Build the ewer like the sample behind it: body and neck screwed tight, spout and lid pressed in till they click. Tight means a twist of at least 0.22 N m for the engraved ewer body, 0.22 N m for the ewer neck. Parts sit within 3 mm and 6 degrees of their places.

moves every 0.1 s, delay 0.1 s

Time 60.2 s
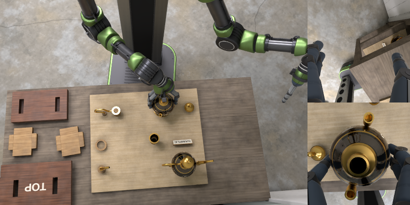C574 R518821339502593462400500494098t500443646i512560647m488557648e443793421 L661806354511599494450500413126t500575645i512426647m488426647e588781403

hold
R499500501
hold
hold
R499501501500501500500
R499503501500502500500
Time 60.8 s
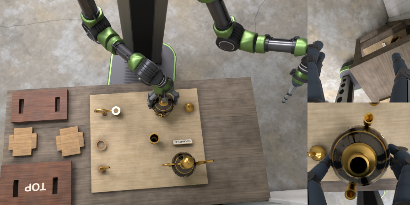C574 R518821339503593462400499491098t500444646i512560647m488558648e443793421 L661806354511599494450500413126t500575645i512426647m488426647e588781403

R499505501500504500500
R500505501500507499500
R500505501500510500500
R500506501501512500500
R499506501501513500500
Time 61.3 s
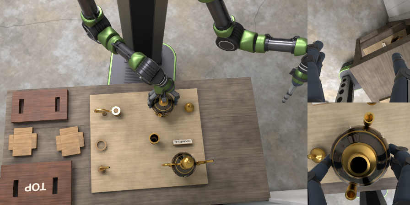C574 R518821339500592462400499497098t500444646i512560647m488558648e443793421 L661806354511599494450500413126t500575645i512426647m488426647e588781403

R499505501501512499500
R499505501500511500500
R499506501500510500500
hold
R498506502501505499500
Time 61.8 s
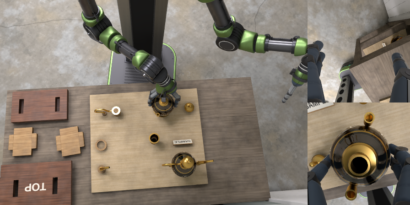C574 R518821339494592462401499513098t500444646i512560647m488558648e444793421 L661806354511599494450500413126t500575645i512426647m488426647e588781403

hold
hold
hold
R498503501
R498501501
R498498501
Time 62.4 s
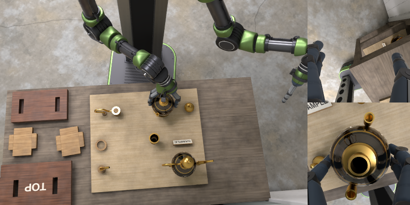C574 R518821339493593463401499516098t500444646i512560647m488558648e445793420 L661806354511599494450500413126t500575645i512426647m488426647e588781403

R497495501500503500500
R495494500500507500500
R493493499499511499500
R492493498499514499500
R492494498499516500500
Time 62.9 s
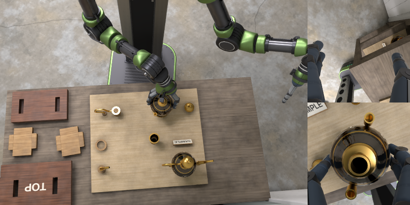C574 R517821339490593464403499524098t500444646i512560647m488558648e445793421 L661806354511599494450500413126t500575645i512426647m488426647e588782403

R492494498500517500500
R491495498500517500500
R492496498499515500500i500462498m500464498
R492497498499513500500
R495499499499509500500
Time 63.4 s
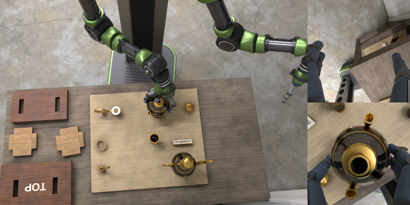C574 R513821337482593467412499547098t500444646i512560647m488558648e446792420 L661806354511599494450500413126t500575645i512426647m488426647e588781403

R497501500
R499502502
R499502502
R499503502
hold
hold
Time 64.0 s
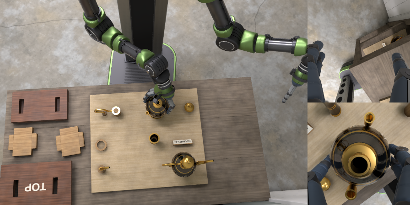C574 R512821337480592468415500552099t500444646i512561647m488559647e446792420 L661806354511599494450500413126t500575645i512426647m488426647e588781403

Rt500529500i500480502m500482502
Rt500511501i500490501m500491501
Rt500499500i500501500m500501500
Rt500497500i500501500m500501500
Rt500496500i500502501m500502501
Rt500496501i500503501m500503501
Rt500484500i500509501m500507501
Ri500508500m500507500
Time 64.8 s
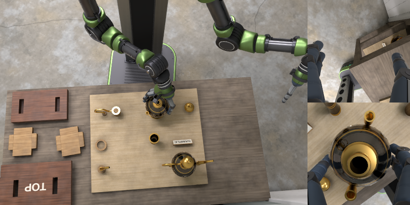C574 R512822337480592468415500552107t500440646i512565647m488563648e446792420 L661806354511599494450500413126t500575645i512426647m488426647e588781403

Rt500489499i500506499m500508499
R499497501m500506499
R499488501m500504499
R498477501500500499500i500501500
R495467501500501496500
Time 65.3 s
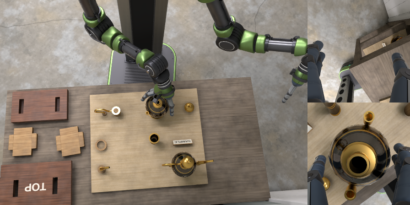C574 R512821337480593468415500552126t500425646i512573647m488573647e446792420 L661806354511599494450500413126t500575645i512426647m488426647e588781403

R488464500500502491500
R469475499500505481500
R451489498500509473500
R436501498501513472500
R430506498501515477500t500504500i500496500m500496500
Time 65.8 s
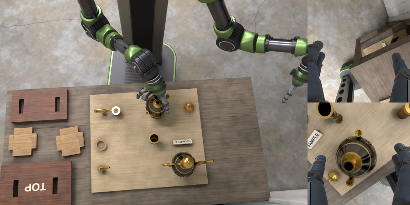C574 R504810336497595468419516557126t500425646i512574647m488574647e439793425 L661806354511599494450500413126t500575645i512426647m488426647e588781403

R429509497502517486500t500512500i500488500m500488500
R431510497503518493500
R439511497504517498500t500510499i500490499m500490499
R448510497504515500500t500510499i500490499m500490499
R460509498504511500500t500511500i500489500m500489500
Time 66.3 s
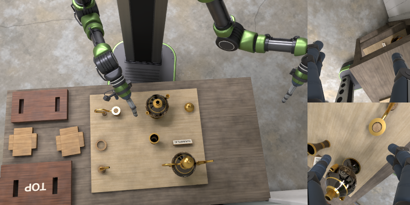C574 R472814335510595471443530577105t500438646i512560647m488560647e431792444 L661806354511599494450500413126t500575645i512426647m488426647e588781403

R471507499504508500500t500512500i500488500m500488500
R483505500t500512500i500487500m500488500
Rt500512500i500488500m500488500
R498501501500501501500t500512500i500488500m500488500
Rt500504500i500497500m500497500
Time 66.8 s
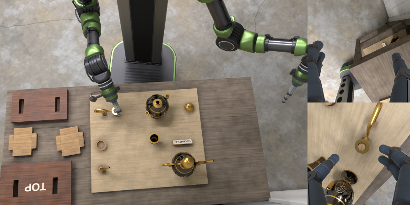C574 R462816335508596474450527583073t500454646i512544646m488544647e432792445 L661806354511599494450500413126t500575645i512426647m488426647e588781403

Rt500518497i500486498m500486498
R499499501t500502500i500499500m500499500
Rt500518496i500486498m500486498
R499501500503500500500t500496501i500501501m500501501
R500506497508500502500
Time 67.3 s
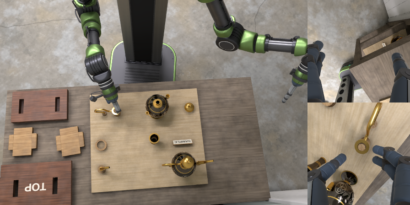C574 R462816335507596474451526583043t500471644i512531646m488531646e432792445 L661806354511599494450500413126t500575645i512426647m488426647e588781403

R501512494515500504500m500505501
R502520491520500506500
R501524492520500506500
R501525495513500504500
R500521499
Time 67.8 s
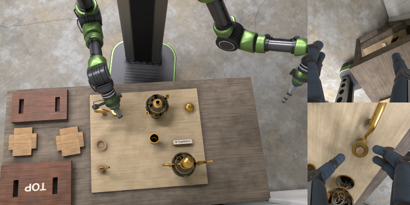C574 R463823333502600495450505586053t500464645i512534647m488534647e435793431 L661806354511599494450500413126t500575645i512426647m488426647e588781403

R499516502
R499510503t500505500i500495500m500495500
R499505502
R499502500t500505500i500495500m500495500
Rt500505500i500495500m500495500
